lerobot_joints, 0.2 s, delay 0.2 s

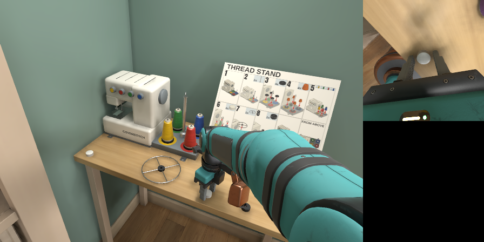R joints 63 -7 127 0 60 137, 276 -424 14, 0 0 -100, -35 -94 0, 43. Base. Camera 164 133 632, 32 -80 -51, -92 -39 4
{"j1.pos": 63.1, "j2.pos": -6.5, "j3.pos": 126.7, "j4.pos": 0.1, "j5.pos": 59.9, "j6.pos": 137.3, "grip.pos": 39, "forward.pos": 0.0, "left.pos": 0.0, "turn_left.pos": 0.0}

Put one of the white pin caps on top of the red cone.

{"j1.pos": 63.1, "j2.pos": -6.5, "j3.pos": 126.7, "j4.pos": 0.0, "j5.pos": 60.0, "j6.pos": 137.3, "grip.pos": 0, "forward.pos": 0.2, "left.pos": 0.0, "turn_left.pos": 0.0}
